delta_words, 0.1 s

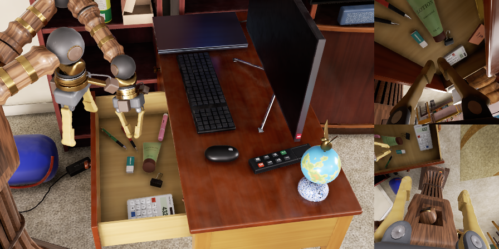R -228 763 789, 0 100 0, -29 0 -96, 100. L -146 1057 1053, 12 92 -38, 95 -22 -22, 6. Camera 1208, 1 70 72, 100 -2 0

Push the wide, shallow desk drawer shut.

R right 0 tipaway 0 L left 45 up 6 near 42 tipaway 6 cw 4 tipright 2 close 6
